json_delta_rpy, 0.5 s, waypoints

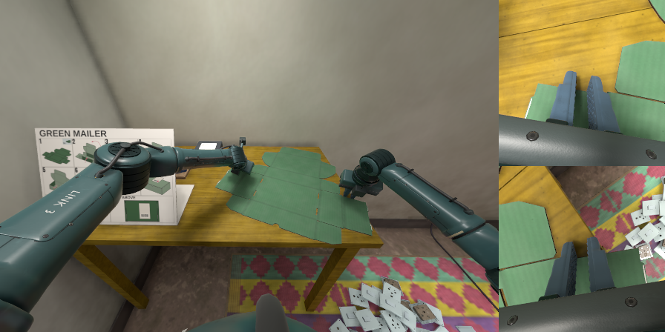R 596 -320 795, 35 -11 -93, -31 -95 -1, 14. L 720 104 800, 71 2 -71, -22 -94 -25, 14. Base. Camera 116 9 1243, 81 8 -58, 10 -100 0

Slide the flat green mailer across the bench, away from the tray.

{"right": {"position": {"x": -29.1, "y": 6.8, "z": -4.9}, "rotation": {"roll": 0.2, "pitch": 1.4, "yaw": 7.5}}, "left": {"position": {"x": -81.1, "y": 20.9, "z": -2.5}, "rotation": {"roll": 0.0, "pitch": 2.5, "yaw": -6.1}}, "base": {"forward": -0.1, "left": 0.0, "turn_left": 0.0}}
